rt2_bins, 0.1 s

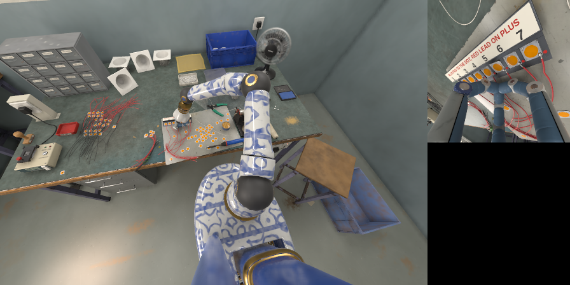R 551 236 771, 5 37 -93, -91 -36 -19, 0, tips 0 -6 136, 6 4 134, -6 4 136. Base. Camera 4 136 1481, 48 -11 -87, -22 -98 0

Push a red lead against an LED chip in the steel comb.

0 128 128 128 128 128 128 255 128 124 129 132 130 129 124 130 129 128 128 128
